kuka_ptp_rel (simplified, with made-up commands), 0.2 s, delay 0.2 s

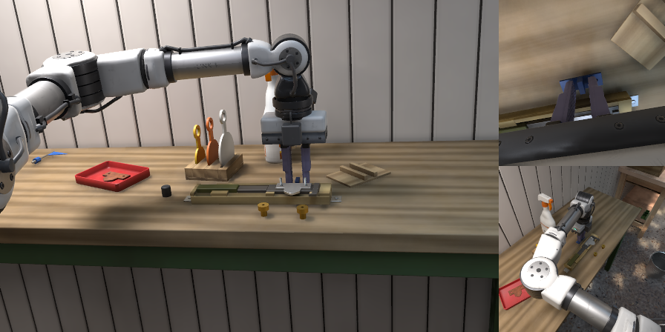R joints -69 93 89 93 -93 -91 99, 746 207 20, 0 0 -100, 83 -55 0, 20. Torso joints 528. Base. Camera 342 -650 401, 32 88 -35, 92 -37 -9

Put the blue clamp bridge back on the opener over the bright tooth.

GRIP(0.0)
